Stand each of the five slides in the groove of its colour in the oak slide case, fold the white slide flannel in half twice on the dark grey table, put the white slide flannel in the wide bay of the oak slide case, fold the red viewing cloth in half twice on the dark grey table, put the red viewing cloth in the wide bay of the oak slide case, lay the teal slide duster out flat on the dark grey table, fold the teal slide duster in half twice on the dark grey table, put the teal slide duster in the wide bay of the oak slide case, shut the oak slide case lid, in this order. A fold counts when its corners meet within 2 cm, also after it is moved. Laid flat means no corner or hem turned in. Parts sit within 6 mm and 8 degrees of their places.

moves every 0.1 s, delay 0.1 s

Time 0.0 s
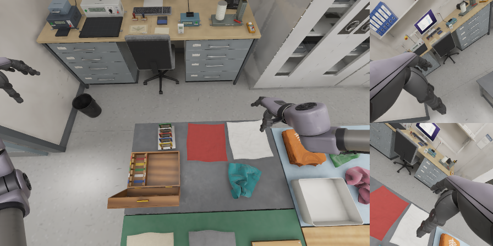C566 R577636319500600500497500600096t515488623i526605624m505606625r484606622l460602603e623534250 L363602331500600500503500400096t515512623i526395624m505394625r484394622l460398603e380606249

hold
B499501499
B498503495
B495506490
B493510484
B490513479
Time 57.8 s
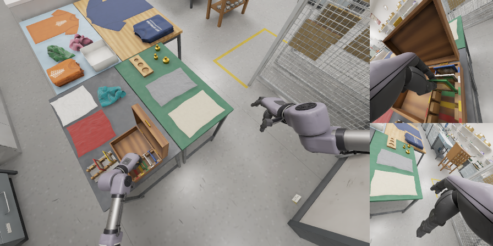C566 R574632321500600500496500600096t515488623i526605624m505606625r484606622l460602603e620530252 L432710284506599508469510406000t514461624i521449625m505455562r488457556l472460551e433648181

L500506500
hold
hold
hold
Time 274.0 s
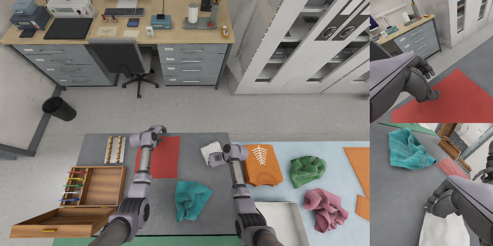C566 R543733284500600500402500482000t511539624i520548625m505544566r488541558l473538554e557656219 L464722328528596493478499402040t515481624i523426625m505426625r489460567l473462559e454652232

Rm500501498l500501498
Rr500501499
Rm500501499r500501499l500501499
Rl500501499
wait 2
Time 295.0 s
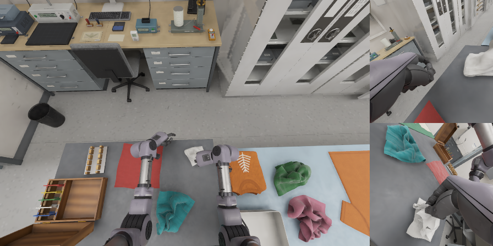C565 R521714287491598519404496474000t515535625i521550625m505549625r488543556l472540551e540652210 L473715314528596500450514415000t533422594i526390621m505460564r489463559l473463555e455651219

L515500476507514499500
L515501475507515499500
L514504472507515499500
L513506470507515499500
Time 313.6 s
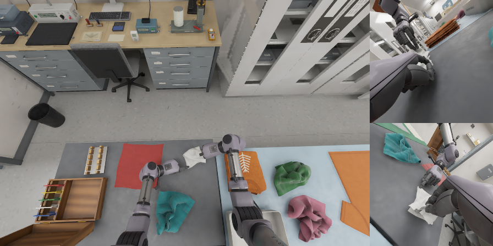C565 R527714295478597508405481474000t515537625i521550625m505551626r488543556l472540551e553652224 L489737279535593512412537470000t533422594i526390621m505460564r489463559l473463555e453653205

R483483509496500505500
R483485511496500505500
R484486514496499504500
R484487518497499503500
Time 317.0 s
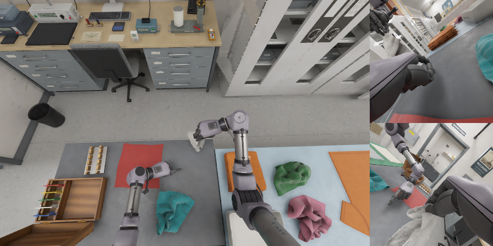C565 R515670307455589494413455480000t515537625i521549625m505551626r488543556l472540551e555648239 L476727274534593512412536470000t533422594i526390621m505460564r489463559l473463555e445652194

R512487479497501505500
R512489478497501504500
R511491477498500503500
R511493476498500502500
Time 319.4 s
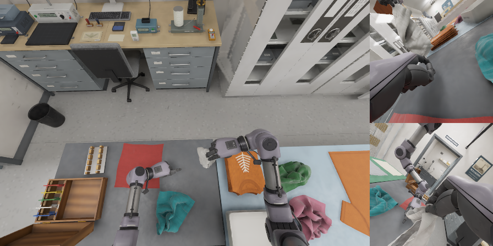C565 R527661282448585490417447484000t515537625i521549625m505551626r488543556l472540551e581649216 L476727274534593512412536470000t533422594i526390621m505460564r489463559l473463555e445652194

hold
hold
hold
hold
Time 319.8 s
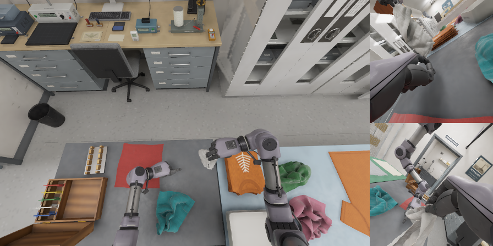C565 R527661282448585490417447484000t515537625i521549625m505551626r488543556l472540551e581649216 L476727274534593512412536470000t533422594i526390621m505460564r489463559l473463555e445652194

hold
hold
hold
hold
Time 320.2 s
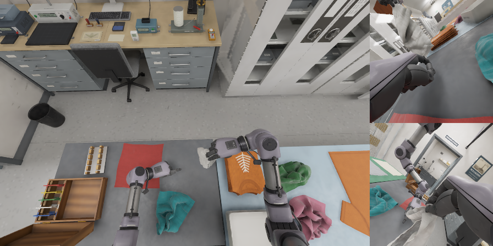C565 R527661282448585490417447484000t515537625i521549625m505551626r488543556l472540551e581649216 L476727274534593512412536470000t533422594i526390621m505460564r489463559l473463555e445652194

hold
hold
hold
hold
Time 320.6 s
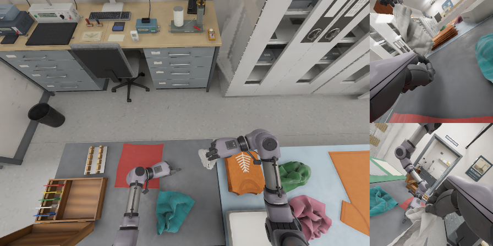C565 R527661282448585490417447484000t515537625i521549625m505551626r488543556l472540551e581649216 L476727274534593512412536470000t533422594i526390621m505460564r489463559l473463555e445652194

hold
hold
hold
R498505504500500499500
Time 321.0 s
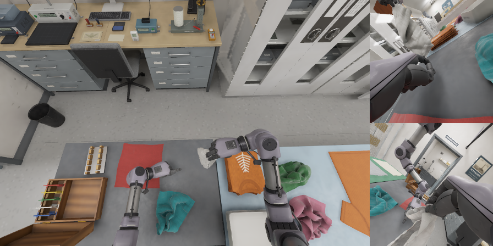C565 R527661282448585490417447484000t515537625i521549625m505551626r488543556l472540551e581649216 L476727274534593512412536470000t533422594i526390621m505460564r489463559l473463555e445652194

R497510507501500498500
R495513510501500498500
R495514511501499498500
R494516512501499497500
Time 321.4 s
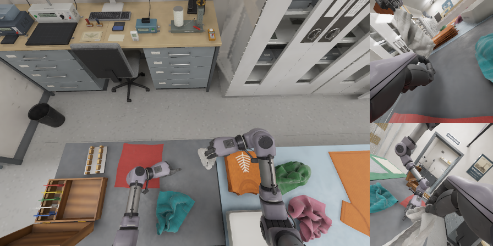C565 R526664284449586491416449483000t515537625i521549625m505551626r488543556l472540551e576650218 L476727274534593512412536470000t533422594i526390621m505460564r489463559l473463555e445652194

R493517513502500497500
R492518514502500497500
R492519515502500497500
R491519516502500497500
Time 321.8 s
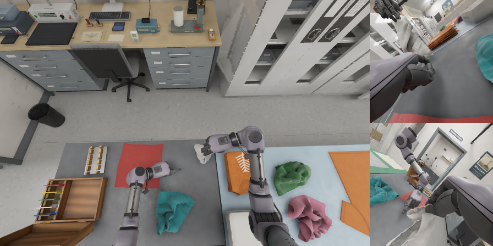C565 R523672290453588492414452481000t515537625i521549625m505551626r488543556l472540551e567651223 L476727274534593512412536470000t533422594i526390621m505460564r489463559l473463555e445652194

R491519517502500497500
R491520517502499496500
R491520517502499496500
R490520517503500496500
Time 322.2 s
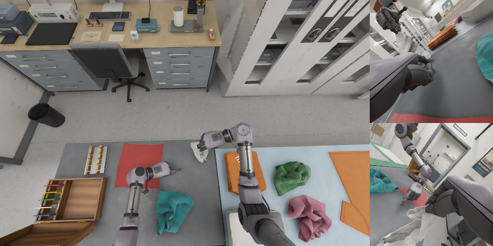C565 R519681297457590494412456480000t515537625i521549625m505551626r488543556l472540551e558651229 L476727274534593512412536470000t533422594i526390621m505460564r489463559l473463555e445652194

R491520517503500496500
R491520517502500497500
R491519518502500497500
R492519517502500496500
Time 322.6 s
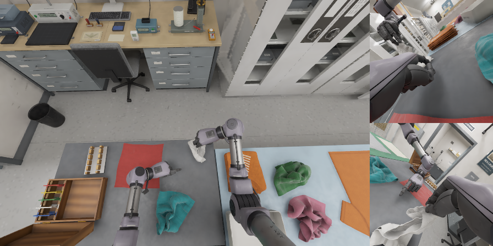C565 R515689305461592496411461478000t515537625i521549625m505551626r488543556l472540551e552649236 L476727274534593512412536470000t533422594i526390621m505460564r489463559l473463555e445652194

R492519517502500496500
R492518516502500497500
R493516515503500497500
R493514513
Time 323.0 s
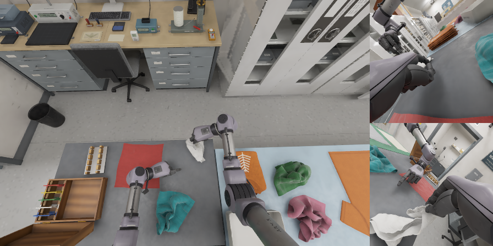C565 R512698312465594498409466477000t514538625i521549625m505551626r488543556l472540551e547645244 L476727274534593512412536470000t533422594i526390621m505460564r489463559l473463555e445652194

R494513512502499498500
R495512512502499497500
R495510510
R497506505
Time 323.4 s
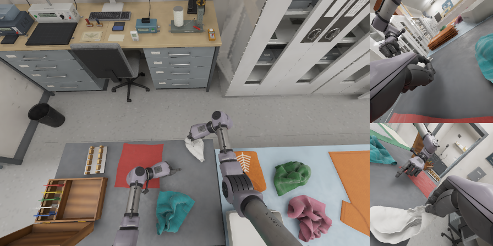C565 R510704318469595500408470475000t514538625i521549625m505551626r488543556l472540551e545641251 L476727274534593512412536470000t533422594i526390621m505460564r489463559l473463555e445652194

hold
hold
hold
hold
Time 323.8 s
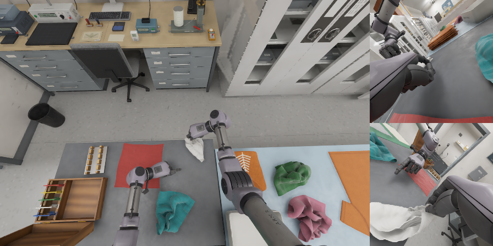C565 R509705319469595501408470475000t514538625i521549625m505551626r488543556l472540551e544640253 L476727274534593512412536470000t533422594i526390621m505460564r489463559l473463555e445652194

R501493499499501501500
R502485498499501503500
R504481496499501504500
R504479495498501504500
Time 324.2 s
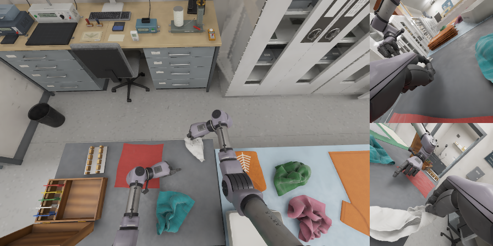C565 R509701318467594500408468476000t514538625i521549625m505551626r488543556l472540551e545641252 L476727274534593512412536470000t533422594i526390621m505460564r489463559l473463555e445652194

R505477493498501505500
R506476493498501505500
R507475492497502506500
R506474491497502506500
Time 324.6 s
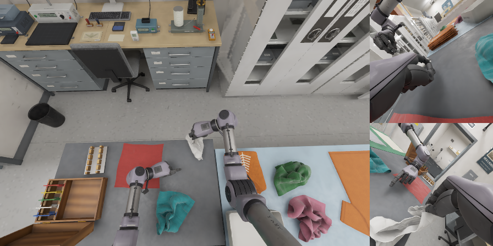C565 R511691315460592498410461479000t515538625i521549625m505551626r488543556l472540551e548644247 L476727274534593512412536470000t533422594i526390621m505460564r489463559l473463555e445652194

R507473490497502506500
R508473489497502507500
R509474488497501507500
R510473486497501507500
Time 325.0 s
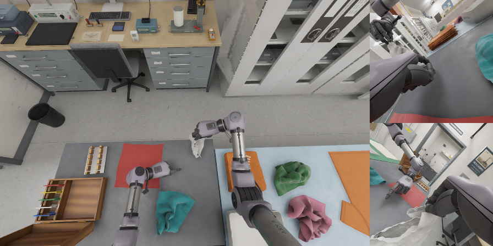C565 R514679311452588496414452483000t515537625i521549625m505551626r488543556l472540551e554647241 L476727274534593512412536470000t533422594i526390621m505460564r489463559l473463555e445652194

R510473484497502507500
R511474484497502507500
R511476484497502507500
R511476484497502507500
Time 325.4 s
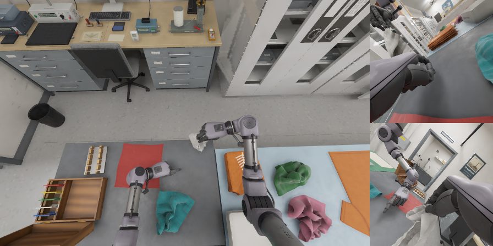C565 R518667304444583495418444487000t514537625i521549625m505551626r488543556l472540551e564649234 L476727274534593512412536470000t533422594i526390621m505460564r489463559l473463555e445652194

R511478483497501507500
R511479483498501506500
R510480484498501504500
R510481485
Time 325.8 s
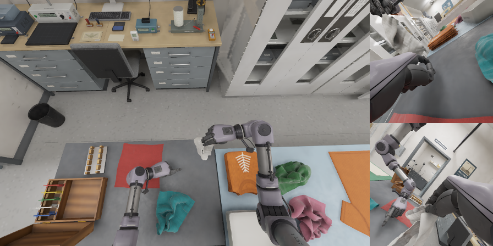C565 R523657297437577493423437491000t514537625i521549625m505551626r488543556l472540551e575648227 L476727274534593512412536470000t533422594i526390621m505460564r489463559l473463555e445652194

R509483485
R509484485
R508487487
R507489490
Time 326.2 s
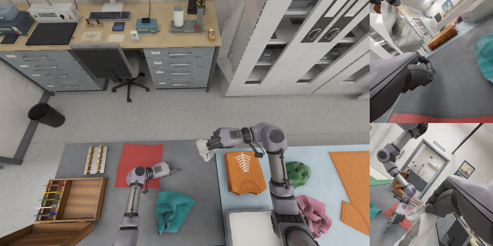C565 R527650290437577493423436492000t514537625i521549625m505551626r488543556l472540551e586646222 L476727274534593512412536470000t533422594i526390621m505460564r489463559l473463555e445652194

R504494494
hold
hold
hold
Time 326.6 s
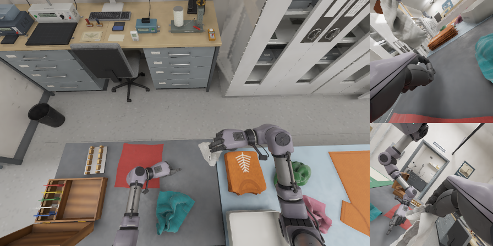C565 R528648288436577493424436492000t514537625i521549625m505551626r488543556l472540551e591644220 L476727274534593512412536470000t533422594i526390621m505460564r489463559l473463555e445652194

hold
hold
hold
Lt500503505i500500501m500501502
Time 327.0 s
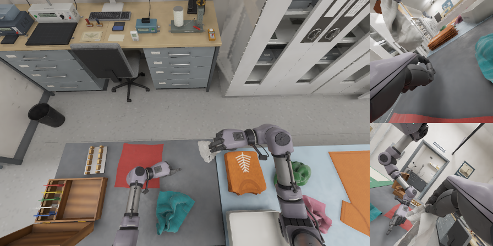C565 R528648288436577493424436492000t514537625i521549625m505551626r488543556l472540551e591644220 L476727274534593512412536470000t533422594i526390621m505460564r489463559l473463555e445652194

Lt498520520i500501502m500503515
Lt493546530i500504503m500484546r500499503l500500501
Lt488570525m500456556r500499504l500500503
Lt485564510i500504501m500436540r500499504l500499504
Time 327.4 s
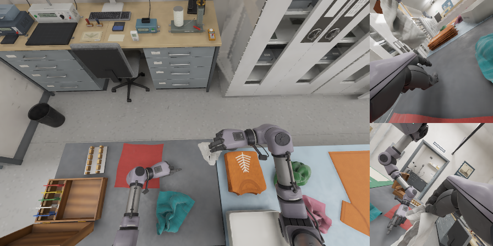C565 R528648288436577493424436492000t514537625i521549625m505551626r488543556l472540551e591644220 L476727274534593512412536470015t529453621i526392623m505456599r489462561l473463555e445652194

Lt489545498m500450515r500498504
Lt492531494m500473501r500498503l500499502
Lt493527493
Lt494524492
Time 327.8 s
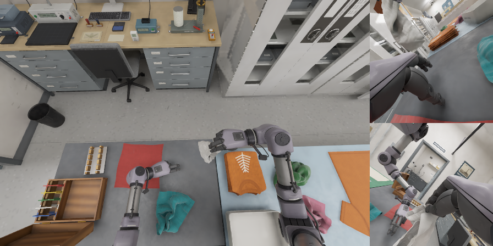C565 R528648288436577493424436492000t514537625i521549625m505551626r488543556l472540551e591644220 L477726275534593512412536469091t517501626i526395624m505395626r489460565l473462559e445652194

Lt496521492
Lt497516493
hold
Lt500504498
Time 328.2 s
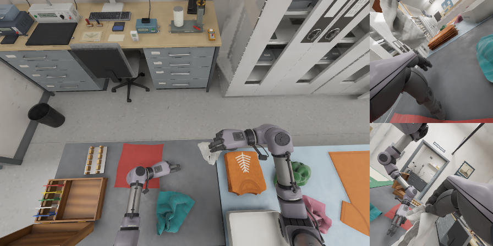C565 R528648288436577493424436492000t514537625i521549625m505551626r488543556l472540551e591644220 L476727274533594512411535469096t512522619i526395624m505394626r489460566l473462559e445652194

Lt501501500
Lt502498501
Lt502496502
Lt503495503
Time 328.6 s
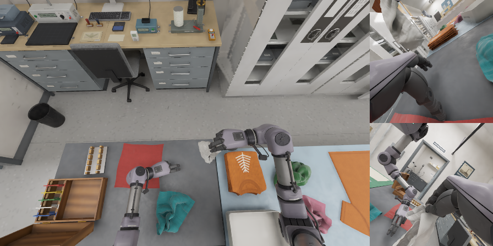C565 R528648288436577493424436492000t514537625i521549625m505551626r488543556l472540551e591644220 L476727274532594512411534470096t512522619i526395624m505394626r489460566l473462559e445652194

Lt503494503
Lt503492504
Lt503491504
Lt503490504
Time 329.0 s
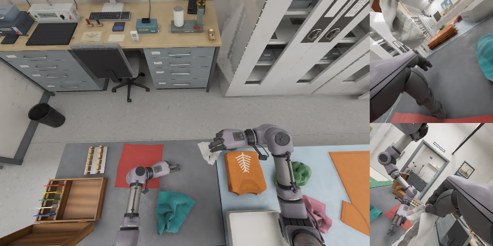C565 R528648288436577493424436492000t514537625i521549625m505551626r488543556l472540551e591644220 L476726274532594512411534470096t514520620i526395624m505394626r489460566l473462559e445652194

Lt503489504
Lt504488504
Lt504487505
hold
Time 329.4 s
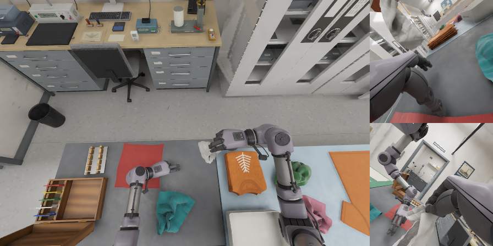C565 R528648288436577493424436492000t514537625i521549625m505551626r488543556l472540551e591644220 L475726274531594512411534470096t515516622i526395624m505394626r489460566l473462559e445652194

Lt503488504
hold
Lt502489503
hold
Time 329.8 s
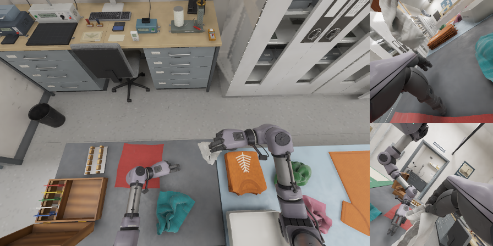C565 R528648288436577493424436492000t514537625i521549625m505551626r488543556l472540551e591644220 L475726274531594511411534470096t516512623i526395624m505394626r489460566l473462559e445652194

hold
Lt501492502
Lt501494502
hold
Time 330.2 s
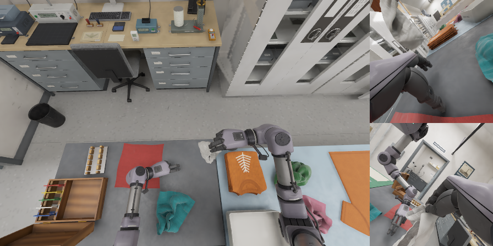C565 R528648288436577493424436492000t514537625i521549625m505551626r488543556l472540551e591644220 L475726274531594511411534470096t516509624i526395624m505394626r489460566l473462559e445652193

Lt501496502
hold
Lt500497501
hold
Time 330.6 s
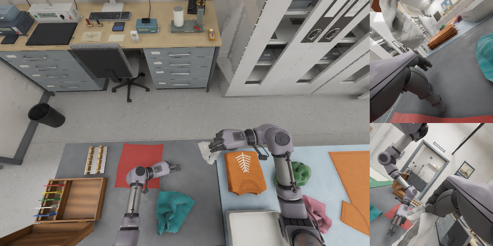C565 R528648288436577493424436492000t514537625i521549625m505551626r488543556l472540551e591644220 L476726274532594512411534470096t516509624i526395624m505394626r489460566l473462559e445652194

Lt500498501
hold
Lt500498501
Lt500499500
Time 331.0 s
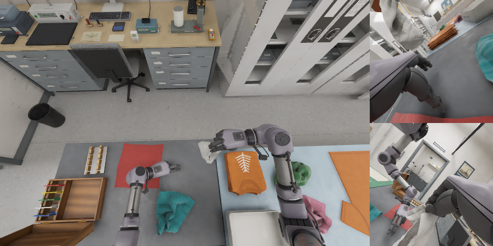C565 R528648288436577493424436492000t514537625i521549625m505551626r488543556l472540551e591644220 L476726274532594511411534470096t516510624i526395624m505394626r489460566l473462559e445652194

hold
hold
Lt501500500
hold
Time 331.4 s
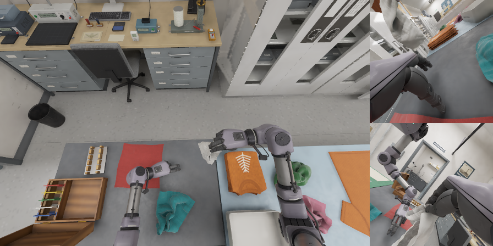C565 R528648288436577493424436492000t514537625i521549625m505551626r488543556l472540551e591644220 L476726274532594512411534470096t515510623i526395624m505394626r489460566l473462559e445652194

hold
Lt500501499
Lt500502499
Lt500504498
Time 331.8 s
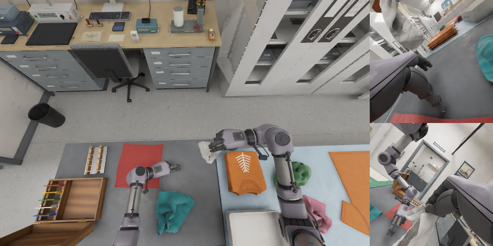C565 R528648288436577493424436492000t514537625i521549625m505551626r488543556l472540551e591644220 L476727274533594512411535470096t515510623i526395624m505394626r489460566l473462559e445652194

Lt500505498
Lt500505498
hold
hold
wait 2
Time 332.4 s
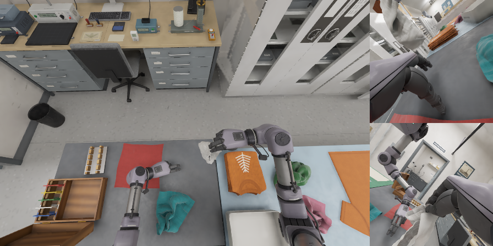C565 R528648288436577493424436492000t514537625i521549625m505551626r488543556l472540551e591644220 L476727274533594512411535470096t515512622i526395624m505394626r489460566l473462559e445652194

hold
hold
hold
hold
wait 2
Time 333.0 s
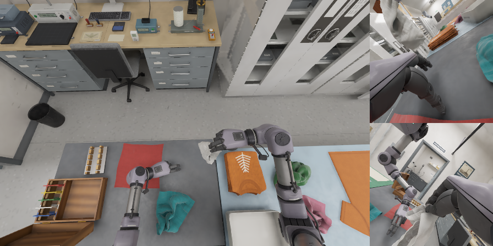C565 R528648288436577493424436492000t514537625i521549625m505551626r488543556l472540551e591644220 L476727274533594512411535470096t515512622i526395624m505394626r489460566l473462559e445652194

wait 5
Lt501504499
hold
hold
hold
Lt500503498
hold
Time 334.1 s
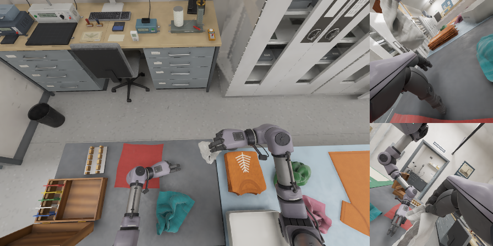C565 R528648288436577493424436492000t514537625i521549625m505551626r488543556l472540551e591644220 L476726275533594512411535470096t516513622i526395624m505394626r489460566l473462559e445652194

hold
Lt500504499
hold
hold
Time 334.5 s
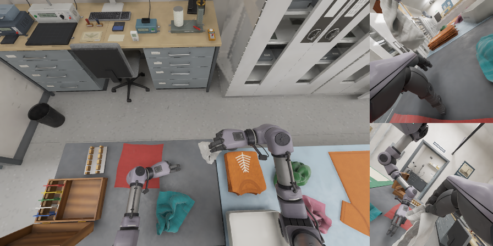C565 R528648288436577493424436492000t514537625i521549625m505551626r488543556l472540551e591644220 L476726274533594512411535470096t515513622i526395624m505394626r489460566l473462559e445652194

hold
Lt500503498
hold
hold
hold
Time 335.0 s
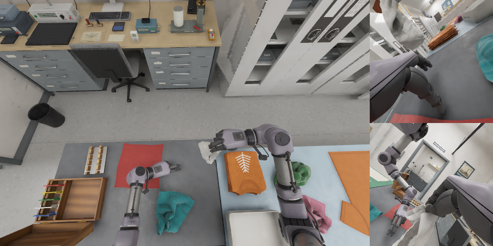C565 R528648288436577493424436492000t514537625i521549625m505551626r488543556l472540551e591644220 L476727274533594512411535470096t515513622i526395624m505394626r489460566l473462559e445652194

hold
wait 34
R497499501500502500500 L499497499t500494502i499508502m500503500
R495499502499503501500 L499492498t500490503i499512502m500507500
R494500503499504501500 L499488499t500486503i499513501m500510500
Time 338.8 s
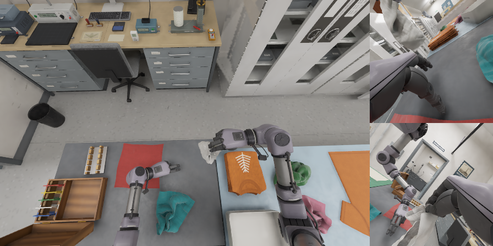C565 R527648289436577494424436493000t514537625i521549625m505551626r488543556l472540551e591644219 L476726274533594512411535470096t515510622i525399625m505395625r489460566l473462559e445652193

R494500504498504500500 L500488500t500489501i499511500m500510500
R493499504498505500500 L500491501500500498500i499510500m500510500
R492499504498505501500 L499495502500501497500i499510500m500510500
R491500504498506501500 L498497504501501497500t500512498i500504500m500511500
